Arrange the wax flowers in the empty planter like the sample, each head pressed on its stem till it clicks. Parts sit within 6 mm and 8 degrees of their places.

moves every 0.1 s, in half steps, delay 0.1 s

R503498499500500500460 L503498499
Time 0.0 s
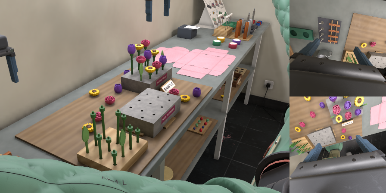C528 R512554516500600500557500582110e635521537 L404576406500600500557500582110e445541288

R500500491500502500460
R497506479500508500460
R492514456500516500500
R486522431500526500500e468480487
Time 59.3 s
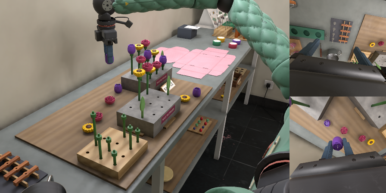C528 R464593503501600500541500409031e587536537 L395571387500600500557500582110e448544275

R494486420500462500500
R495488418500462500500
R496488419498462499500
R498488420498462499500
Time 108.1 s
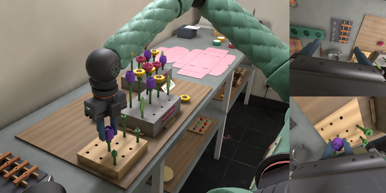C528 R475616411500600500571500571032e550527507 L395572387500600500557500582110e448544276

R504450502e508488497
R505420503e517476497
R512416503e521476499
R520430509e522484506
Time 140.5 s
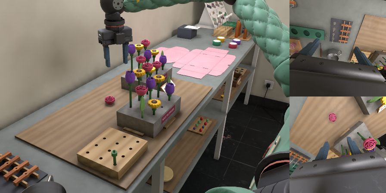C528 R472593487501600500587499550058e589531535 L395572387500600500557500582110e448544275

R466590544e461550513
R474592536e463552513
R483592527e465552512
R490582517e469546510
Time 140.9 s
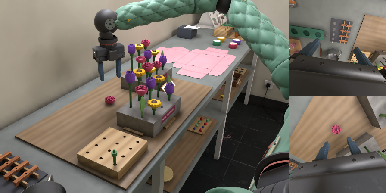C528 R466610494501600500587499549058e585538537 L395571387500600500557500582110e448544275

R495562506e475536506 L504496500
R499542502e479526503
R502522501
R504512502
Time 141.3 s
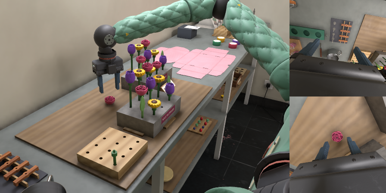C528 R465623496501600500587499550058e582544539 L395571387500600500557500582110e448544275

hold
hold
hold
R501510498
R501522498
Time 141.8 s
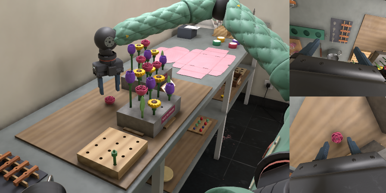C528 R465623496501600500587500550058e582545539 L395571387500600500557500582110e448544275

R501538498499500502500
R500544500
R502538501
R503522499e481514498
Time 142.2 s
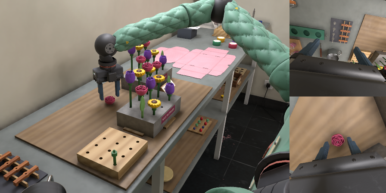C528 R464631496500600500587500550058e581548540 L395571387500600500557500582110e448544275

R503508499
hold
hold
R504498502
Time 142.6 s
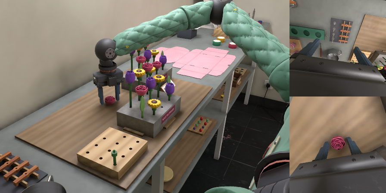C528 R464634495500600500587500550058e580549540 L395571387500600500557500582110e448544275

R504498502500500500476
hold
hold
hold
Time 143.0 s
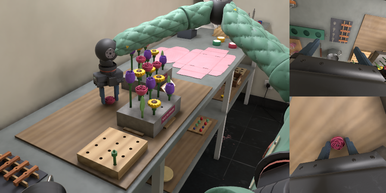C528 R464634496500600500587500550041e580549540 L395571387500600500557500582110e448544275

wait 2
R503496499500500500492
R503484499
R503464499500500500504
R504436491
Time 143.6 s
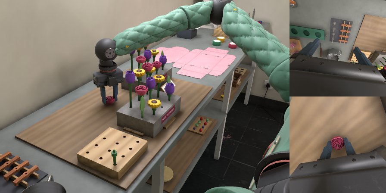C528 R464633496500600500587500550038e580549540 L395571387500600500557500582110e448544275

R506414478e496470485
R509408458e492460479
R511410439e488458474
R515424421e480464473
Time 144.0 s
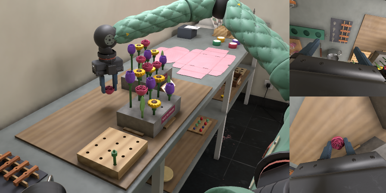C528 R465618491500600500587500549038e582542538 L395571387500600500557500582110e448544275

R518436411e476468471
R518450407e471470468
R519456398e467470467
R521466395e463474465
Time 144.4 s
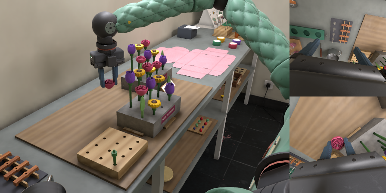C528 R468604471500600500587500550038e578531530 L395572387500600500557500582110e448544275

R522472393e460476463
R519478394e456478462
R520480392e453476458
R519486394e452480455
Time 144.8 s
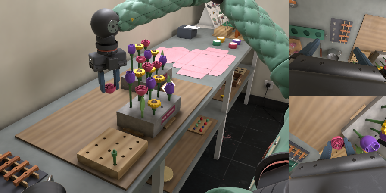C528 R472599451500600500587500550038e574525524 L395571387500600500557500582110e448544275

R521490390e450482452
R521494390500498500500e447482448
R520494392e448482447
R522498393e446486446
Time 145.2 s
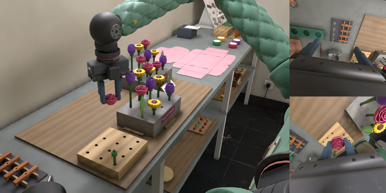C528 R476598426500600501586500550038e564517511 L395571387500600500557500582110e448544275

R522502393e445488443
R519504403e449490445
R517506413e452494447
R514508433
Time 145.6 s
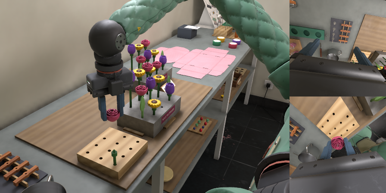C528 R480599405500600501586500550038e555513499 L395571387500600500557500582110e448544275

R511508452
R507504475
R504500491
R503498499
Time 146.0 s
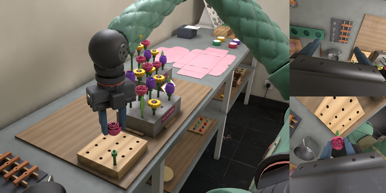C528 R481600396500600501586500550038e552513495 L395571387500600500557500582110e448544276

hold
hold
R502510501
R501526503
R501542503498502499500e476524500
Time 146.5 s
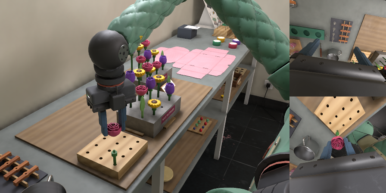C528 R481601396500600500586500550038e552513495 L395571387500600500557500582110e448544275

R499550502
R502544501
R504532500
R504520500
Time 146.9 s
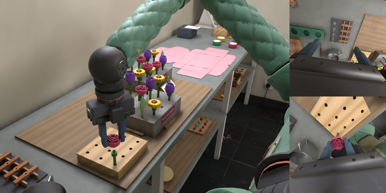C528 R480611396501600499587500550038e548517495 L395572387500600500557500582110e448544276

R502516501
R502514501
R503514499
R504512500
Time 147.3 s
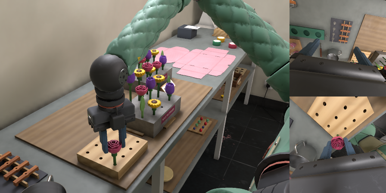C528 R480615396500600500587500550038e547518496 L395571387500600500557500582110e448544275

R504516502
R504516502
hold
hold
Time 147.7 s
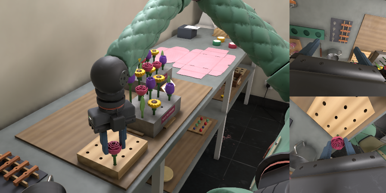C528 R481616396500600500587500550038e546519496 L395571387500600500557500582110e448544276

R502502501e492506494
R504484502
R504454502
R506422505
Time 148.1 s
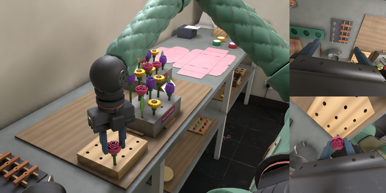C528 R480615396501600500587500550038e547518495 L394572387500600500557500582110e448544276

R515410520502502501500e533476514
R526412539502504501500e548474525
R534422558500506500500e560482542
R541430572500508500500e567490551
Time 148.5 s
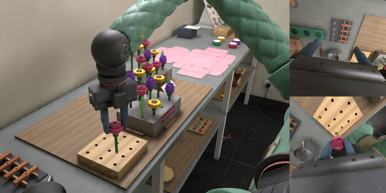C528 R483599400500600500588500548038e556512498 L395571387500600500557500582110e448544276

R544444580500510500500e571498556
R548452585500510500500e574502555
R551460588501510498500e577508558
R551466588501510498500e576512556
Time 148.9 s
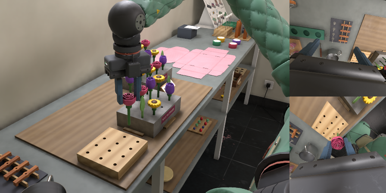C528 R491587416500600500590501543038e573510510 L395572387500600500557500582110e448544276

R554474592500510500500e579518557
R553480594500510500500e580522555
R554486596500510500500e581526554
R554496596501512498500e579532553
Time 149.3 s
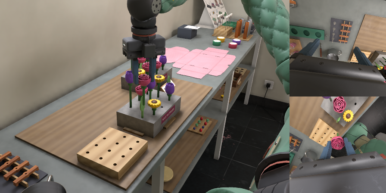C528 R501582435500600499593500536038e592512522 L395571387500600500557500582110e448544275

R552508591501510498500e574538550
R551520588500510500500e570544548
R544534576502508501500e557544543
R533544557502506501500e536540532
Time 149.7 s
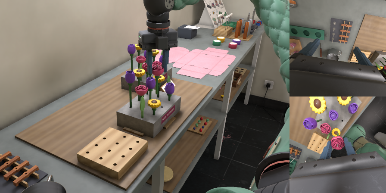C528 R512583455500600499596500529038e611519533 L395571387500600500557500582110e448544275

R521544534501504498500
R512534517
R506522507
R504512502
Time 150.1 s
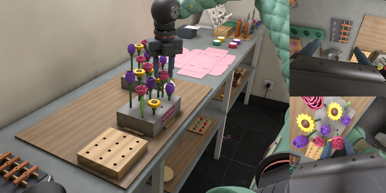C528 R516592463501600500597499526038e617525538 L395571387500600500557500582110e448544275

hold
hold
hold
hold
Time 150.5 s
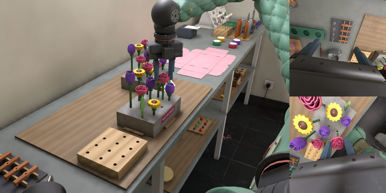C528 R516594463501600500597499526038e617526539 L395571387500600500557500582110e448544275

R502510501
R500522500501502503500
R500528500e485510504
R502528501e485510504
R502524501e485510504
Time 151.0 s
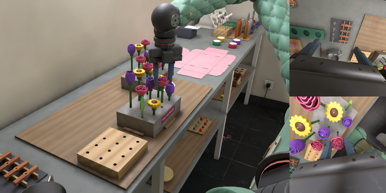C528 R516599463500600500597500525038e615527540 L395571387500600500557500582110e448544275

R502520501
R502518501
R504522500
R504532500
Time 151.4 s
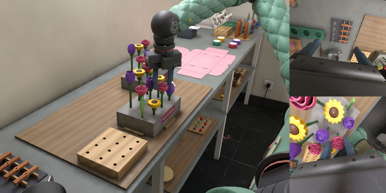C528 R516603463500600500597500525038e614529540 L395571387500600500557500582110e448544275

R503540499
R502534501e480514504
R502522501
hold
